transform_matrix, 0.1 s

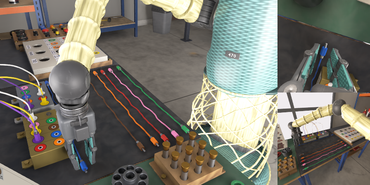R 915 -104 47, 0 0 -100, 93 -36 0, 31. Base. Camera 1183 324 531, -66 -56 -51, -65 76 0
matrix: 0.357 0.934 -0.002 0.915 0.934 -0.357 0.000 -0.104 -0.001 -0.002 -1.000 0.047; gripper: 0.031
base: 0.000 0.000 0.000

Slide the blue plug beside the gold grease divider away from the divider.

matrix: 0.358 0.934 -0.001 0.914 0.934 -0.358 0.000 -0.105 0.000 -0.001 -1.000 0.044
